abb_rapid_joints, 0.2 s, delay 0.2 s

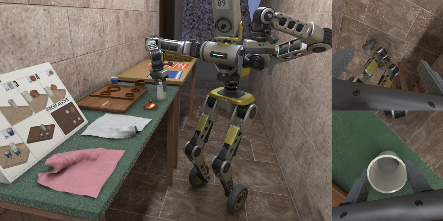R joints 101 53 -103 114 -75 90 -121, 360 -212 70, -21 0 -98, 0 100 0, 57. L joints 159 66 -132 105 119 -106 79, 350 350 273, 0 0 -100, 71 -71 0, 110. Torso joints 367. Base. Camera 1247 798 480, -63 -68 -38, -74 67 1
T_ROB_R: MoveAbsJ [101.5,53.1,-103.4,113.6,-74.8,89.6,-121.2], vmax, fine, tool0;
T_ROB_R: g_MoveTo 56.5;
T_ROB_L: MoveAbsJ [158.7,65.8,-132.0,105.1,119.2,-105.8,78.7], vmax, fine, tool0;
T_ROB_L: g_MoveTo 110.0;
Set_torso [367.5];
Set_base [0.0,0.0,0.0];

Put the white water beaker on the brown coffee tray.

T_ROB_R: MoveAbsJ [105.3,55.5,-100.6,110.5,-70.4,93.8,-113.9], vmax, fine, tool0;
T_ROB_R: g_MoveTo 46.6;
Set_base [-0.1,0.0,0.0];
